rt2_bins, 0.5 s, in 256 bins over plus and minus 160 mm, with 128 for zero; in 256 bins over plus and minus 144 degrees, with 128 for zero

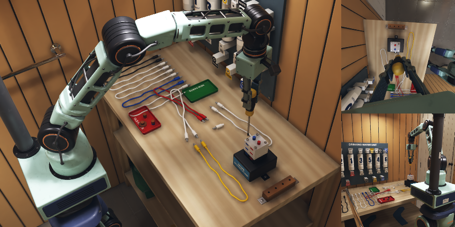R 576 -180 1175, 0 0 -100, -95 -32 0, 28. Base. Camera -26 -881 2037, 30 65 -70, 86 -50 -9

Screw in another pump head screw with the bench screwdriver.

0 128 128 126 128 128 154 255 128 128 128
